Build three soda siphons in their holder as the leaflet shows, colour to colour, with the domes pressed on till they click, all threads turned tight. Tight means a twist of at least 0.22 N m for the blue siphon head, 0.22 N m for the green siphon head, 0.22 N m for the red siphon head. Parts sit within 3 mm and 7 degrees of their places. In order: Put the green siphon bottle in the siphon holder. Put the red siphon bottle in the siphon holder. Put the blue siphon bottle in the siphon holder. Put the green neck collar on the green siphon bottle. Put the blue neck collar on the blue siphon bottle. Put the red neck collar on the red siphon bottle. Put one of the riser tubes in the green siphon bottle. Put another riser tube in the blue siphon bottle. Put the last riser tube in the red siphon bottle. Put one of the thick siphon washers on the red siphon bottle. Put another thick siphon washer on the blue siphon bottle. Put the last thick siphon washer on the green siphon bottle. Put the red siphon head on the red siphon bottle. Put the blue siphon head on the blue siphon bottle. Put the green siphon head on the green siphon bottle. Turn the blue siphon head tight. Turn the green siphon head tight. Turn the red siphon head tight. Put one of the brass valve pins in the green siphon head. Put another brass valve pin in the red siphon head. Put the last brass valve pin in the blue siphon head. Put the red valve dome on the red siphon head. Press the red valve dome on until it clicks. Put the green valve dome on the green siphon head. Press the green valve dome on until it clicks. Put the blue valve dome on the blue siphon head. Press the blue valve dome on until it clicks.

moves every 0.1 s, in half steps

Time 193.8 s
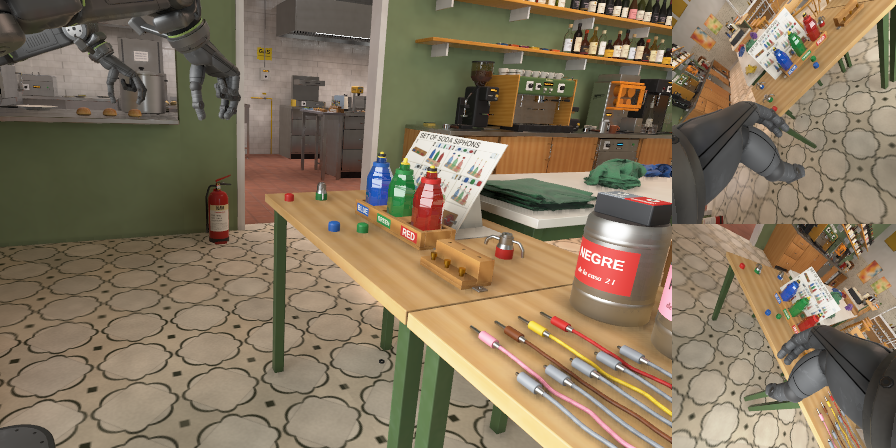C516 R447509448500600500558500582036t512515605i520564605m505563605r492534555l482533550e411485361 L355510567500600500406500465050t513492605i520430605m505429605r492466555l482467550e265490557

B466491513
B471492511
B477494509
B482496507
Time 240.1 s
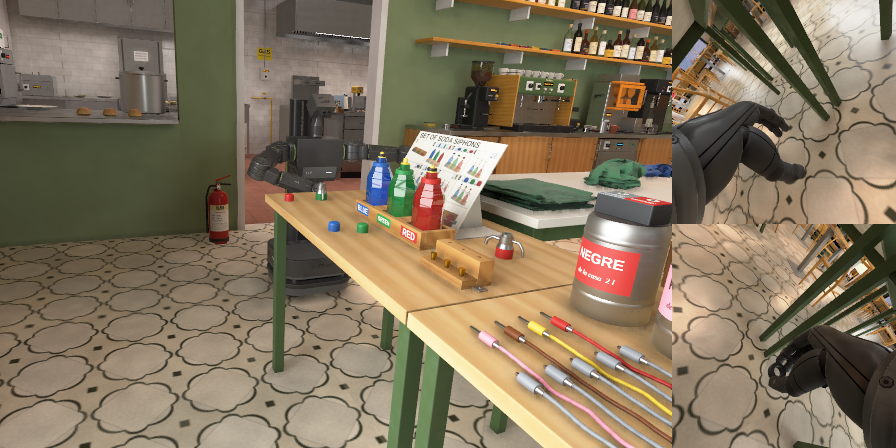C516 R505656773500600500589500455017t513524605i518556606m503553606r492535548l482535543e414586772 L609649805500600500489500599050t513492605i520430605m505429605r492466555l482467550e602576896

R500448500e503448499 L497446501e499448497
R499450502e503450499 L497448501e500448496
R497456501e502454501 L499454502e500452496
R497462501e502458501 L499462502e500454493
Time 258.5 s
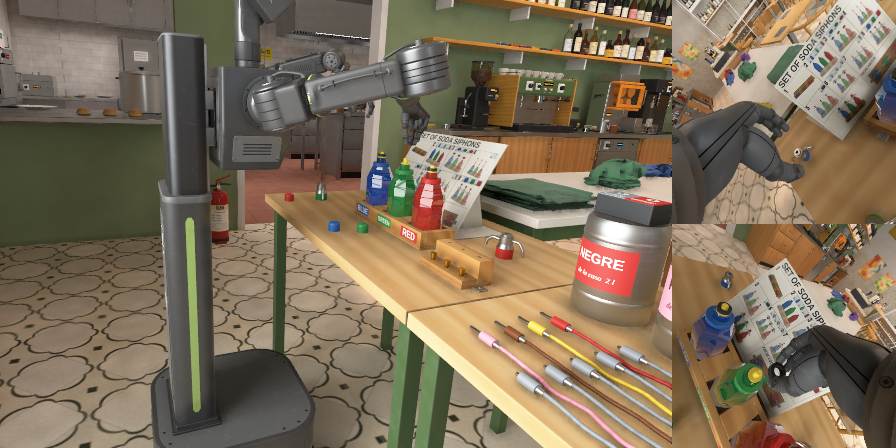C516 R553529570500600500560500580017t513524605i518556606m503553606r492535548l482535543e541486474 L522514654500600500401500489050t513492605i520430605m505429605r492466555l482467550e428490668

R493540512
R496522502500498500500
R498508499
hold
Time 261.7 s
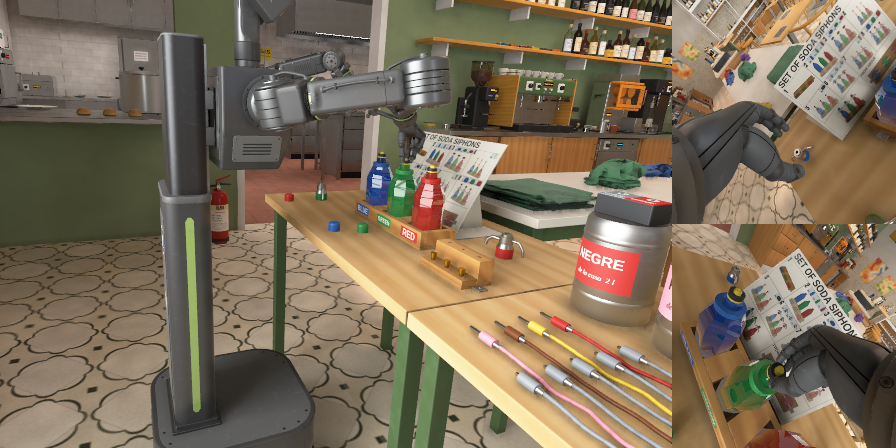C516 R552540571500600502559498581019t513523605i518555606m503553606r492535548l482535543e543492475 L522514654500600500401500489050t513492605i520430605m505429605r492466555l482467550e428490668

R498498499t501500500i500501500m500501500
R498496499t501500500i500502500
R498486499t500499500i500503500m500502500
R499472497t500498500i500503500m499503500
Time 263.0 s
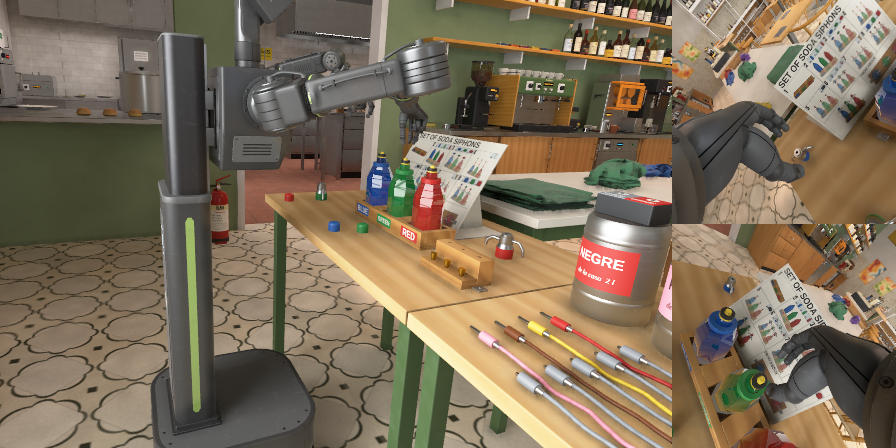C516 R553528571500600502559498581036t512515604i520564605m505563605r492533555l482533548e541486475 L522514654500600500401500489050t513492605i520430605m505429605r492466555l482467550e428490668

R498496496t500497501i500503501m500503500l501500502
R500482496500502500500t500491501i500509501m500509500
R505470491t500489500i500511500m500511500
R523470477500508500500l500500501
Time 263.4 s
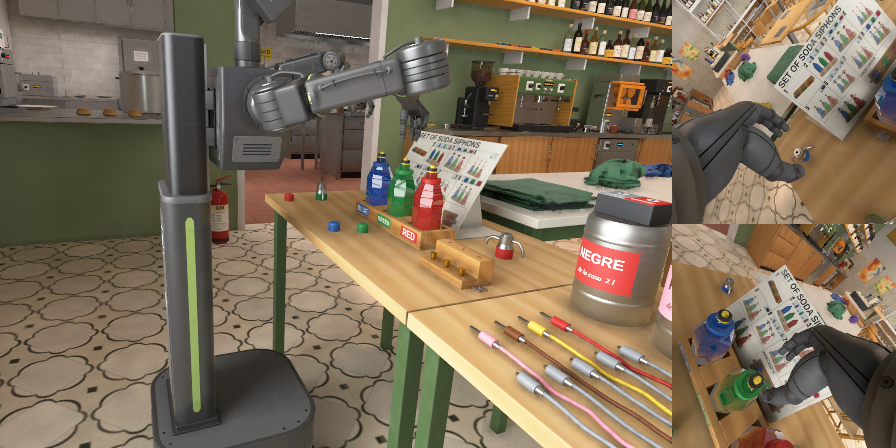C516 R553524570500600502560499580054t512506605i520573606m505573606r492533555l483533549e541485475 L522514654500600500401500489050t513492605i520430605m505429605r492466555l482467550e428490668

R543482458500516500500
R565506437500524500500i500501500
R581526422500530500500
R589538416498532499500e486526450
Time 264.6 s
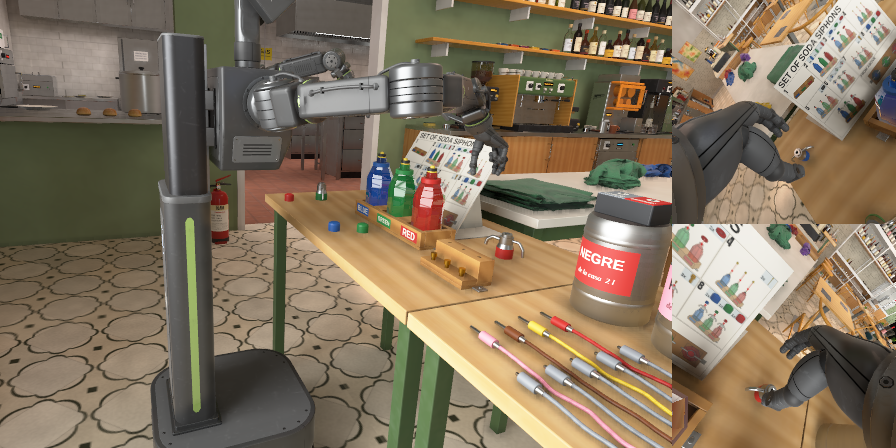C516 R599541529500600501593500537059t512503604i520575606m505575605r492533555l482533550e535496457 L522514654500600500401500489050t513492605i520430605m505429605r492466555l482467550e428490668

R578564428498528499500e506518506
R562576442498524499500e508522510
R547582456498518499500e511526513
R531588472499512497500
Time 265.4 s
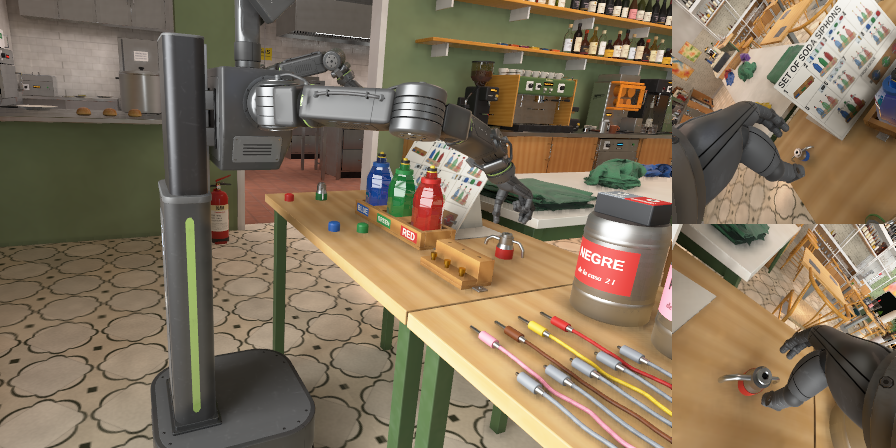C516 R612568517500600501598500521059t512503604i520575606m505575605r492533555l482533550e537505459 L522514654500600500401500489050t513492605i520430605m505429605r492466555l482467550e428490668

hold
hold
R498498499
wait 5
R497496501
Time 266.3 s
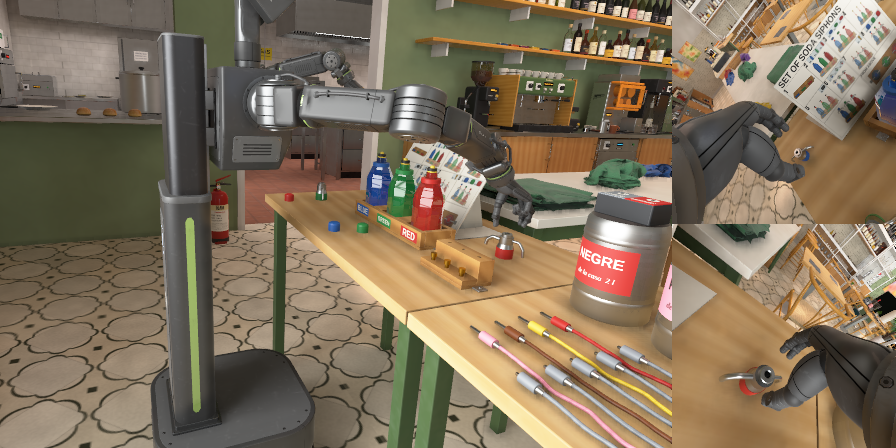C516 R612569517500600501598500521059t512503604i520575606m505575605r492533555l482533550e537506459 L522514654500600500401500489050t513492605i520430605m505429605r492466555l482467550e428490668

hold
hold
hold
R499510502498498499500t500504500i500498500m500497500
R499522502498496499500t500506500i500496500m500495500
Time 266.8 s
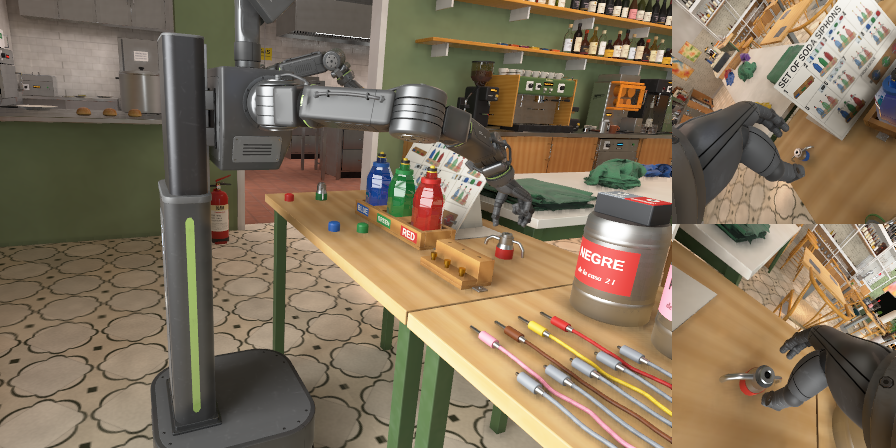C516 R612570518500600500598500522058t512504604i520575606m505574605r492533555l482533550e537506459 L522514654500600500401500489050t513492605i520430605m505429605r492466555l482467550e428490668

R501536503497494501500t500506500i500496500m500495500
R499542502500494500500t500505500i500496500m500495500
R499540502500496500500t500505500i500496500m500495500
R498532499t500504500i500496500m500495500
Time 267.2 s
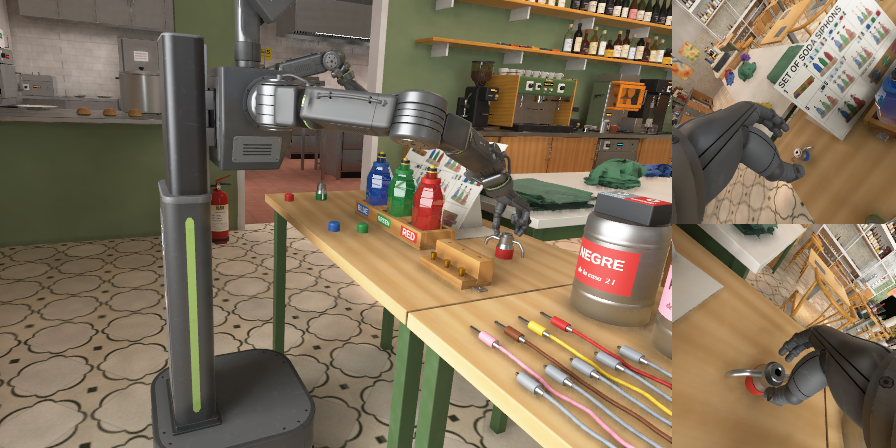C516 R612577518500600500597500525045t512511604i520570606m505568606r492533555l482533550e538509461 L522514654500600500401500489050t513492605i520430605m505429605r492466555l482467550e428490668

R498518499t500504500i500495500m500495500
Rt500504500i500495500m500495500
Rt500504500i500495500m500495500
Rt500504500i500494500m500495500
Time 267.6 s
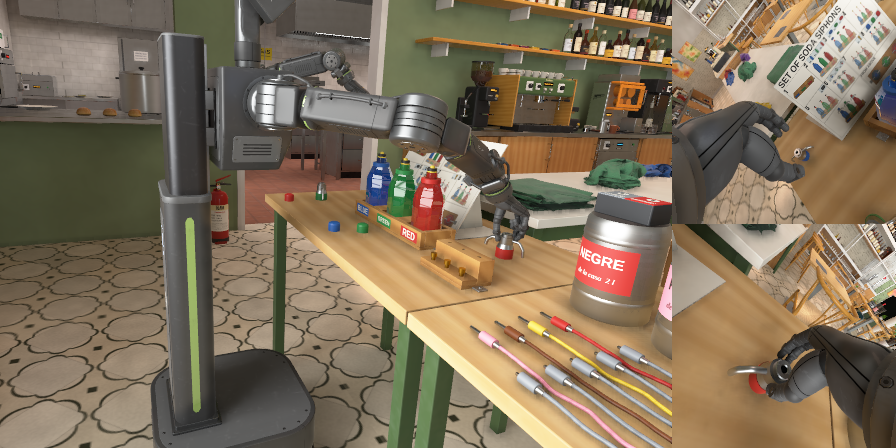C516 R612579518500600500597500525034t513516604i520564606m505562606r492533555l482533550e538510462 L522514654500600500401500489050t513492605i520430605m505429605r492466555l482467550e428490668

Rt500504500i500494500m500494500
Rt500504500i500494500m500497500
Rt500499500i500494500m500500499
Rt500502500i500498500m500497499
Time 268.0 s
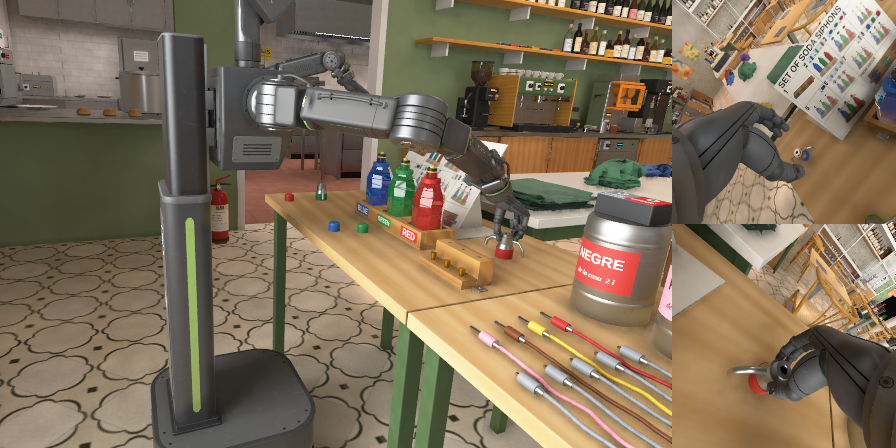C516 R612579518500600500597500525029t513517605i520558606m505559606r492533555l482533550e538510462 L522514654500600500401500489050t513492605i520430605m505429605r492466555l482467550e428490668

Rt501510498i499496499m500493498r500501499l500500499
Rt501512498r500500497l500500498
R498492499t501510498m500496499
R498486499500498500500t501512498i500495499m500495499l501500498
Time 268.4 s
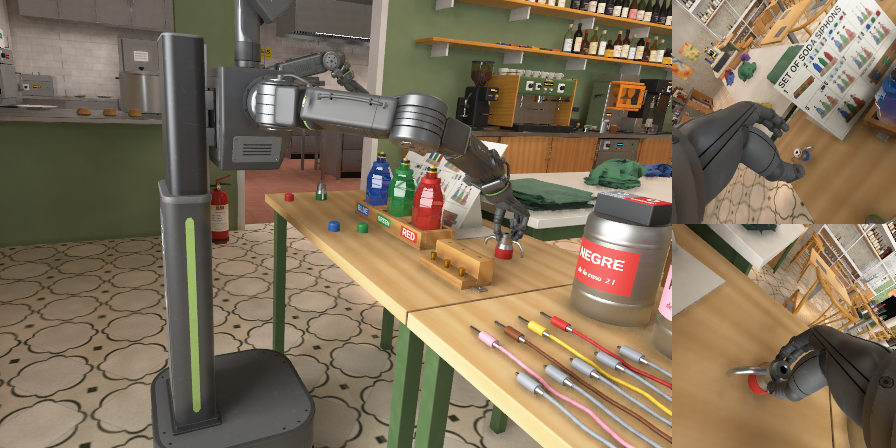C516 R612579518500600500597500525027t513518604i520558606m505557605r492533553l482533548e538510461 L522514654500600500401500489050t513492605i520430605m505429605r492466555l482467550e428490668

R498486499500490500500t501513497i499494498m500494498r500500498l501500498
R498492499500478500500r500500498e502490501
R498496499500464500500i499494498r500500498l500500498e498494496
R498496499500450500500t501513497m500493497r500500498l500500498
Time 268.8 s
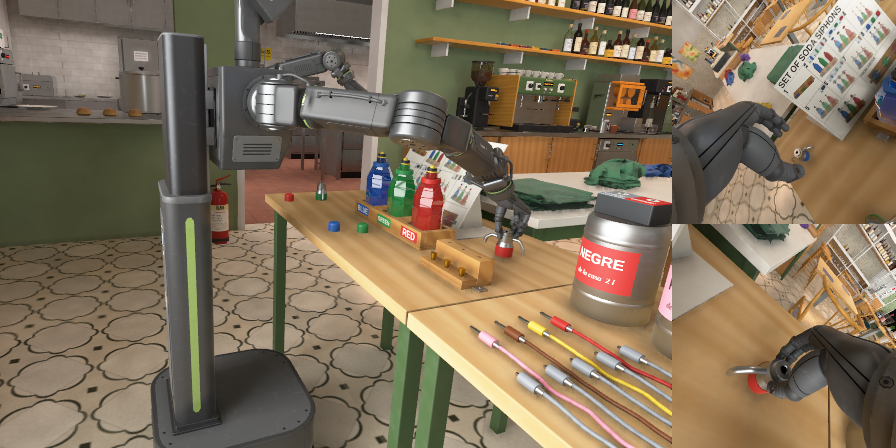C516 R612578518500600499593500536026t513519604i520558605m505557605r492533551l483533546e538509461 L522514654500600500401500489050t513492605i520430605m505429605r492466555l482467550e428490668

R498496499500438500500t501515496i499493498m500492497r500500498
R498496499500432500500t501517496i499492498l500500498
R500496500501428498500t501518495m500492497r499501498
R497496501501426498500l500501499
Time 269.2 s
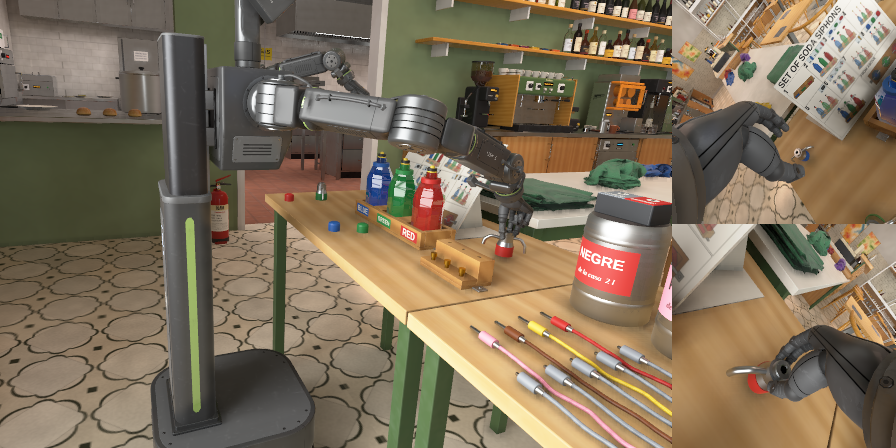C516 R612577518500600499572501569026t513519604i520557605m505557605r492533549l482533544e538511460 L522514654500600500401500489050t513492605i520430605m505429605r492466555l482467550e428490668

R497498501502424501500
R497498501502426501500
R497498501503430499500
R497498501501436498500
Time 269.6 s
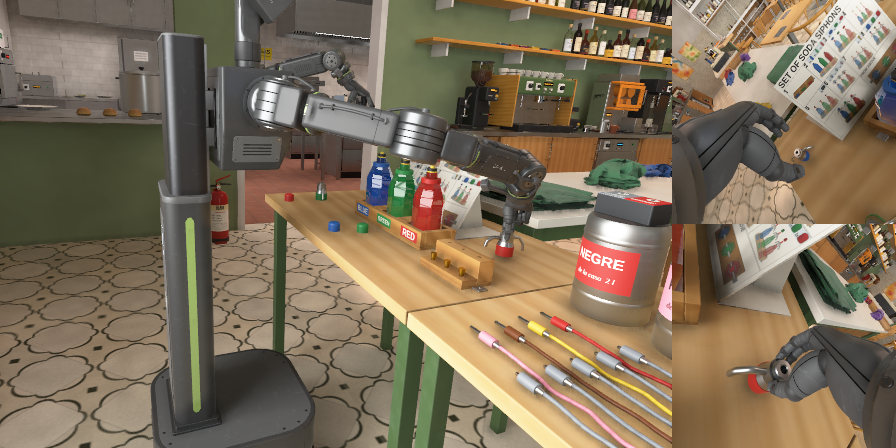C516 R612577518499600500535501594026t513519604i520558605m505557605r491534548l482534544e540517467 L522514654500600500401500489050t513492605i520430605m505429605r492466555l482467550e428490668

R497496501501448498500i499491498m500491497r500501499l500501499
R497498501500462500500
R497502501498478499500
R497506501498490499500
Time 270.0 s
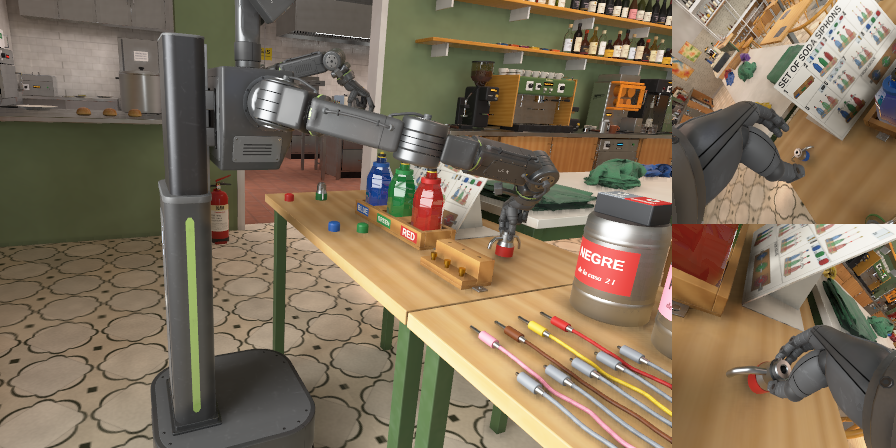C516 R612578518500600500509500600026t513519604i520557605m506557605r492535547l482535543e543519475 L522514654500600500401500489050t513492605i520430605m505429605r492466555l482467550e428490668

R497506498
R497506498
hold
hold
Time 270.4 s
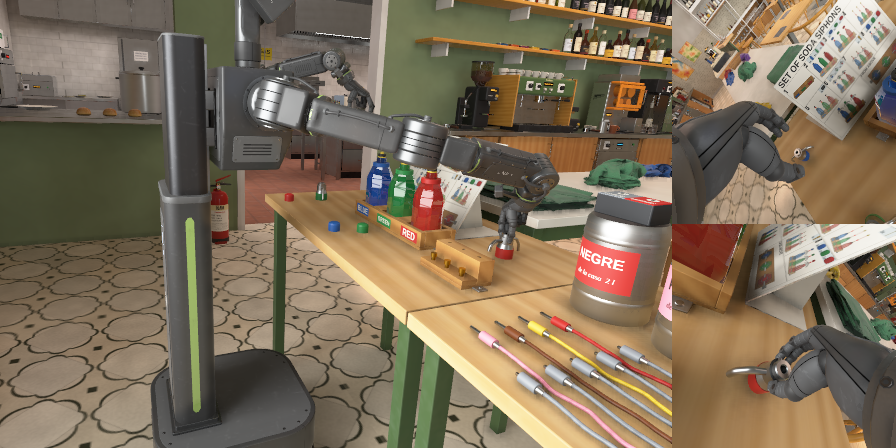C516 R612579518500600500508500600025t513519604i520557605m506557605r492535547l482535543e543520476 L522514654500600500401500489050t513492605i520430605m505429605r492466555l482467550e428490668

hold
R497498501t501509498i499496499m500495498r500501500
Rt501500500i500499500m500499500r500500499
R497496501t500499500i500501500m500501500r500499500
Rt500499500i500502500m500502500r500499500
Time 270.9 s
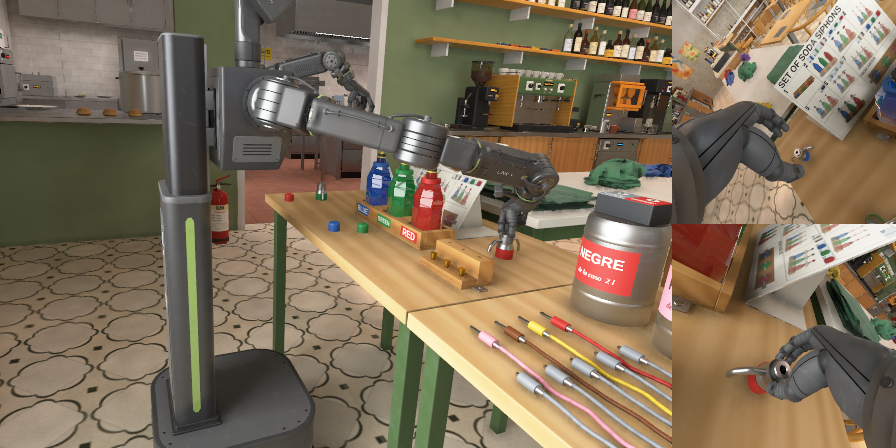C516 R612579518500600500508500600028t513517604i520558606m506558605r492535547l482535543e543520476 L522514654500600500401500489050t513492605i520430605m505429605r492466555l482467550e428490668

R498488499t500499500i500503500m500503500
R497478498t500498500i500503500m500503500
R497462498t500492500i500509500m500509500r500500503l500499503
R497454501t500488500i500513500m500513500r500499503e503476495
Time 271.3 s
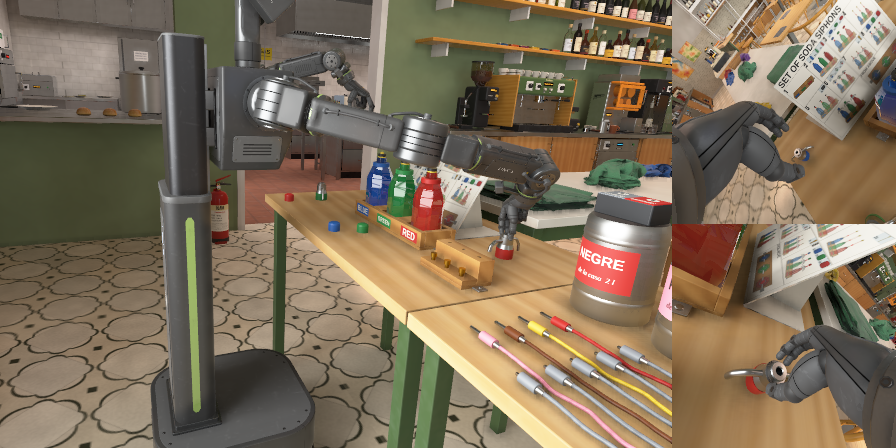C516 R612576518500600500508500600036t513514604i520563606m506563605r492534547l482535543e543519475 L522514654500600500401500489050t513492605i520430605m505429605r492466555l482467550e428490668

R497456501i500512500m500512500r500499506l500498505e505474496
R497466501500502500500l500500503
R497478498500510500500l500500502
R498488499500522500500t500499500r500500502l501500501
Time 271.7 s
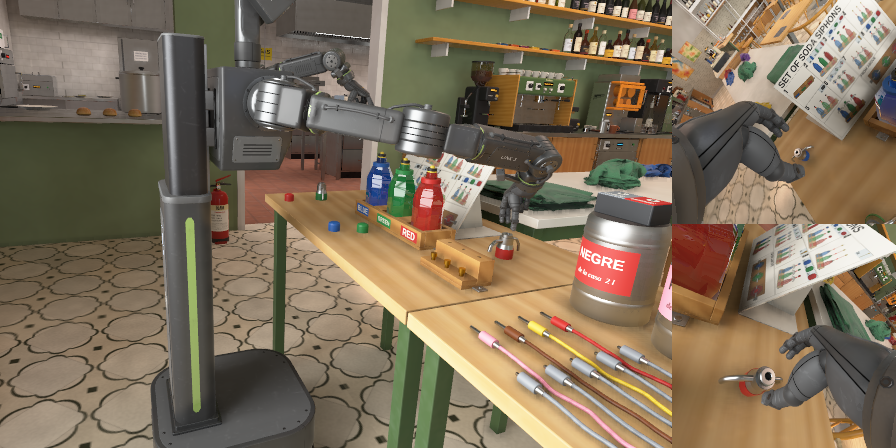C516 R612569518500600499510501600058t513504604i520574606m506574605r492533553l482534548e543515472 L522514654500600500401500489050t513492605i520430605m505429605r492466555l482467550e428490668

R498496499500540500500l500500501
R498498499500554500500l500500501
R497498498501568498500r500501501l500500501
R496498500501574498500l501499501
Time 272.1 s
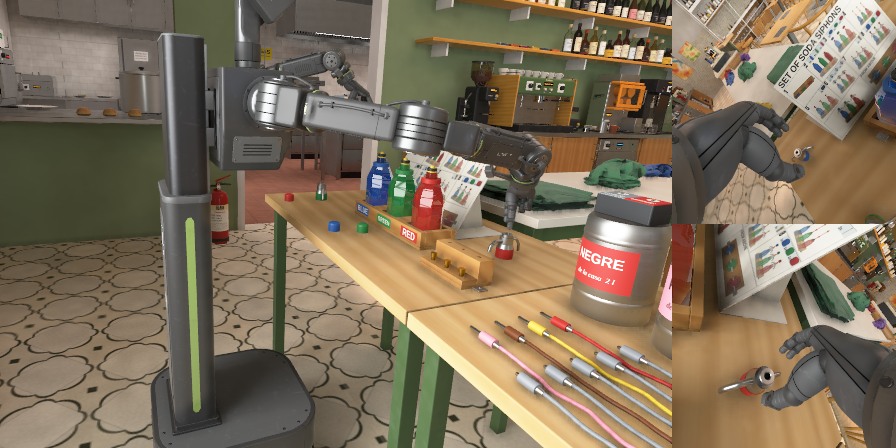C516 R612569518500600498539501592058t513504604i520575606m506575605r492533555l482533549e540513464 L522514654500600500401500489050t513492605i520430605m505429605r492466555l482467550e428490668

R497498501503578499500e484468465
R497496501503580499500
R497498501503580499500
R497498501503582499500
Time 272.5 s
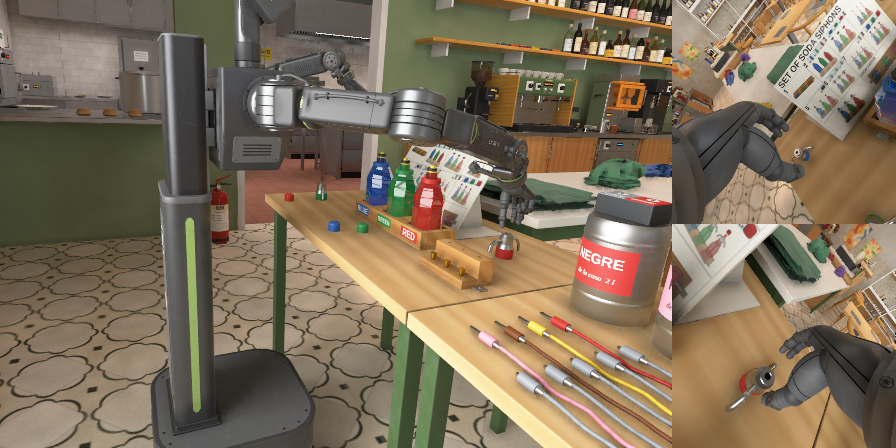C516 R612569518500600499577501563058t513504604i520575606m506575605r492534555l482533550e537507459 L522514654500600500401500489050t513492605i520430605m505429605r492466555l482467550e428490668

R499498502501582498500
R499496502501582498500
R500498500500582500500
R500496500501582498500e518494536
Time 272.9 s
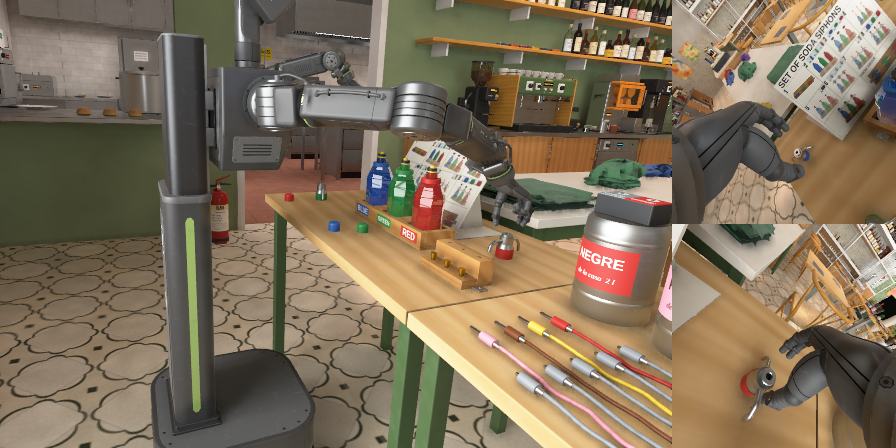C516 R612569518500600500598500518058t513504604i520575606m506575605r492534555l482533550e538505461 L522514654500600500401500489050t513492605i520430605m505429605r492466555l482467550e428490668

R498498499500582500500
R498498499498580499500
R498498499498576499500
R498498499498568499500e522502557
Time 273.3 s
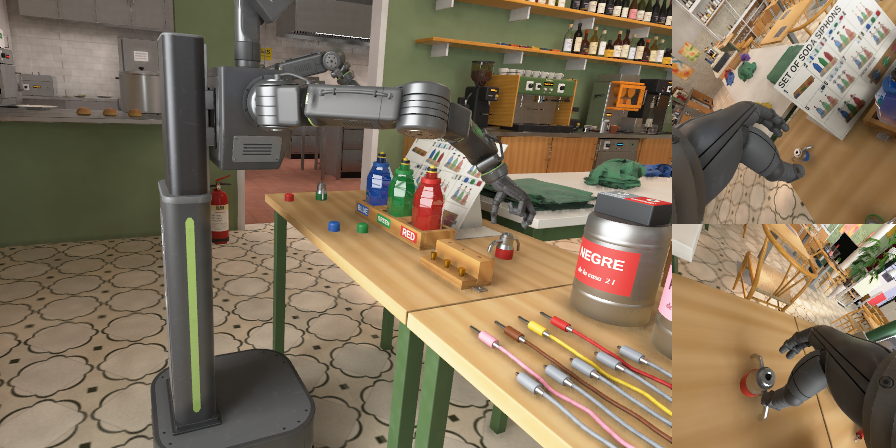C516 R612569518500600500595500470058t513504604i520575606m506575605r492534555l482533550e542504469 L522514654500600500401500489050t513492605i520430605m505429605r492466555l482467550e428490668

R498500499500556500500e518492552
R498500499500542500500
R498498499500524500500e509488531
hold
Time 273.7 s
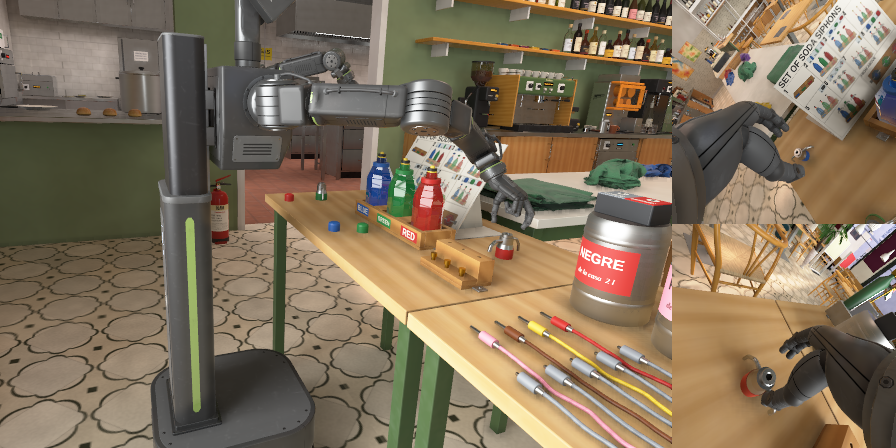C516 R612569518500600500583500444058t513504604i520575606m506575605r492534555l482533550e544503476 L522514654500600500401500489050t513492605i520430605m505429605r492466555l482467550e428490668

R498498499500504500500
hold
R498498499
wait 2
R497510498500498500500t500505500i499496500m500495500
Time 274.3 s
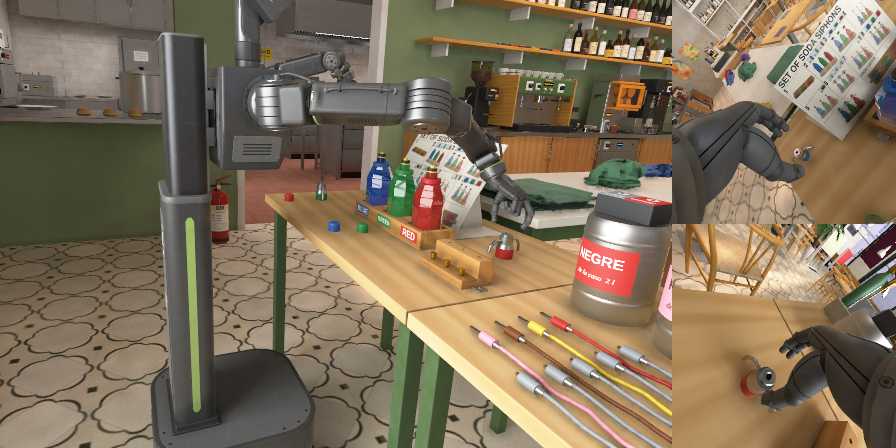C516 R612569518500600500582500443058t513504604i520575606m506575605r492534555l482533550e544502476 L522514654500600500401500489050t513492605i520430605m505429605r492466555l482467550e428490668

R498522496
R498536496t500505500i500496500m500495500
R498542496t500505500i500496500m500495500
R497540498t500504500i500496500m500495500
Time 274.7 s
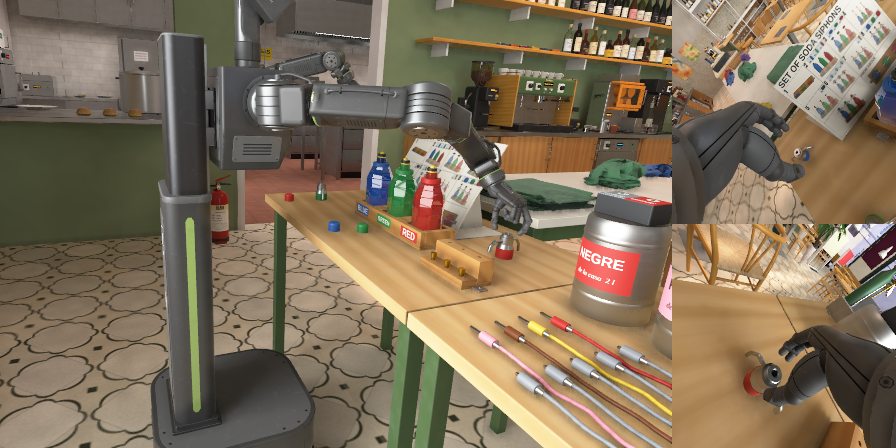C516 R612575518500600500582500443047t513509605i520570606m506569606r492534555l482533550e545505477 L522514654500600500401500489050t513492605i520430605m505429605r492466555l482467550e428490668

R497532498t500504500i500496500m500495500
R498518499t500504500i500495500m500494500
Rt500504500i500495500m500494500
Rt500504500i500494500m500494500
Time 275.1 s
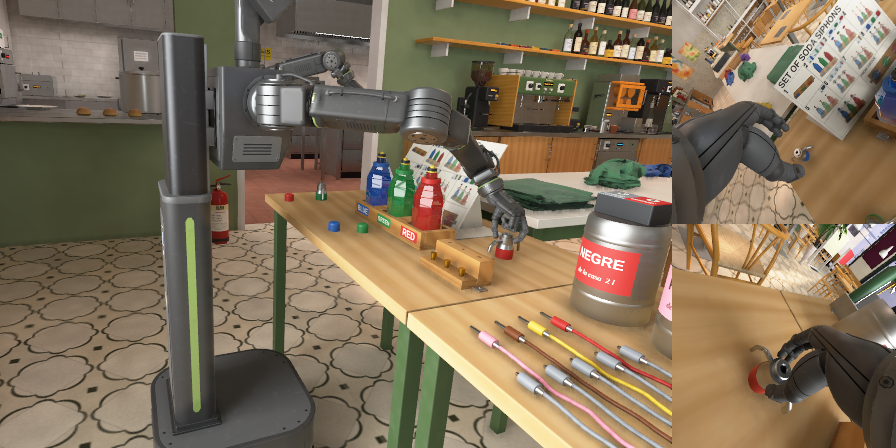C516 R612579518500600499583500444036t513514605i520564606m506561606r492534555l482533550e545507478 L522514654500600500401500489050t513492605i520430605m505429605r492466555l482467550e428490668

Rt500504500i500494500m500494500
Rt500504500i500494500m500497500
Rt500504500i500494500m500500499
Rt500501499i500498499m500498499
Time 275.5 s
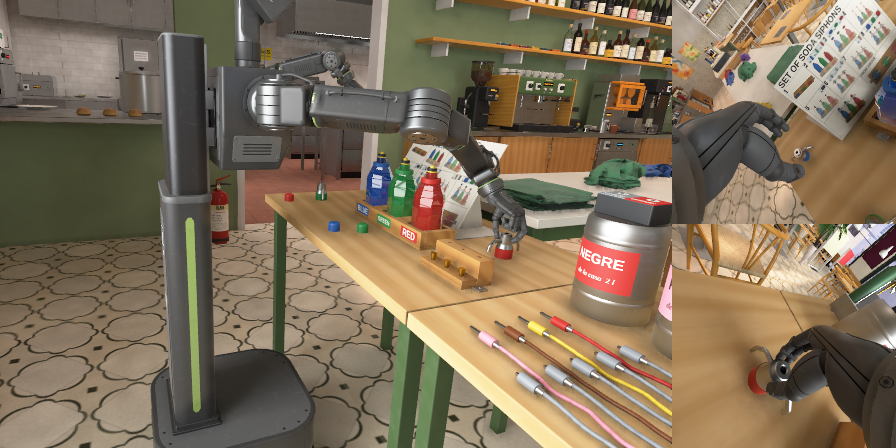C516 R612579518500600499583500444029t513517605i520558606m506558606r492534555l482533550e545507478 L522514654500600500401500489050t513492605i520430605m505429605r492466555l482467550e428490668

Rt500508498i499496498m499494498
Rt501514497i499493498m499491498r500500497l500500498
R498496499i499494499m500493498
R498480499l501500498
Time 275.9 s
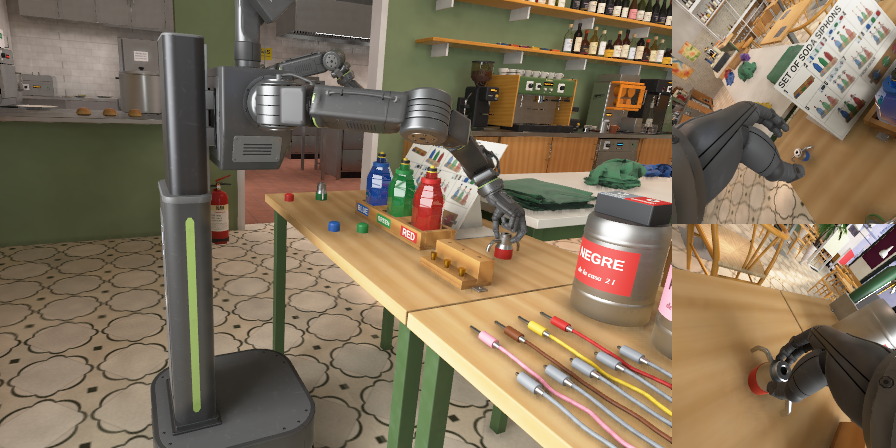C516 R612579518500600499583500444026t513518604i520557605m505556605r492534553l482533548e545507478 L522514654500600500401500489050t513492605i520430605m505429605r492466555l482467550e428490668

R498460499500498500500r500500498l501500498
R493430500500494500500i499494498r500500498e495462485
R486404504500488500500t501514497r500500498l500500498e492440482
R476390509500478500500t501516496i499493498m499492497r500500498l500500498e485432470
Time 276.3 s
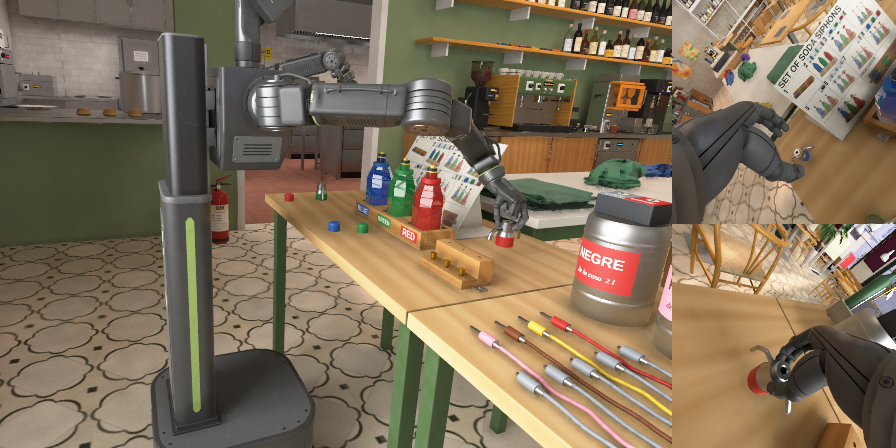C516 R611569518500600500584500446026t513518604i520557605m506556605r492534551l483533546e544501475 L522514654500600500401500489050t513492605i520430605m505429605r492466555l482467550e428490668

R468390516500468500500t501518496i499492498m499491497r500500498e480440463
R460404516500460500500r500500498l500501498e477454456
R459418518500458500500
R457432518500456500500r499501499
